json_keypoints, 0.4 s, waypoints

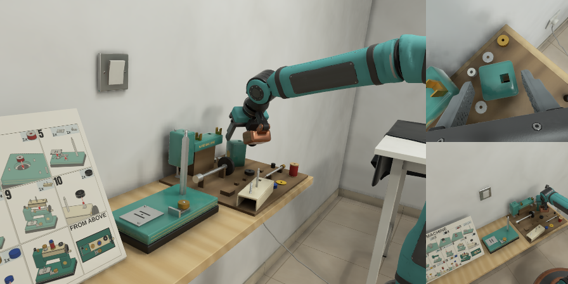R 644 -103 115, 52 -27 -81, -46 -89 0, 66. Base. Camera -19 846 405, 61 -75 -27, -76 -65 7
{"arm": {"points": [581.8, -70.3, 212.0, 664.0, -65.0, 114.7, 624.2, -141.2, 114.9]}, "base": [0.0, 0.0, 0.000]}

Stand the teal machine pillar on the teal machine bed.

{"arm": {"points": [582.0, -69.8, 181.1, 664.3, -64.5, 83.9, 624.5, -140.7, 84.0]}, "base": [0.0, 0.1, 0.000]}
